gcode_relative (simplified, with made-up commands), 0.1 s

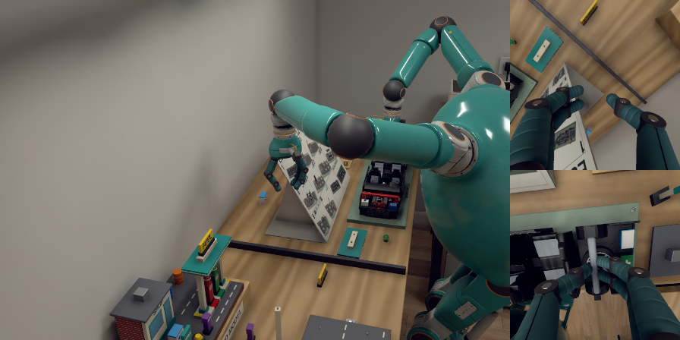R 341 -210 884, 0 1 -100, 22 -98 -1, 5, tips 0 -12 144, 12 9 147, -12 10 146. L 430 355 1012, -1 0 -100, 61 79 0, 32, tips 0 25 146, 12 -24 146, -12 -24 147. Base. Camera -209 1403 1688, 51 -73 -46, -83 -55 -6

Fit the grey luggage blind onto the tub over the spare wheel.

T1 G91 G1 X0.0 Y0.0 Z0.0 A0.0 B0.0 C0.0 S0.0
T1 M100 (thumb) 0.0 -24.2 12.3
T1 M100 (index) 0.0 22.3 10.4
T1 M100 (middle) 0.0 19.8 9.3
T2 G91 G1 X0.0 Y0.0 Z0.0 A0.0 B0.0 C0.0 S32.5
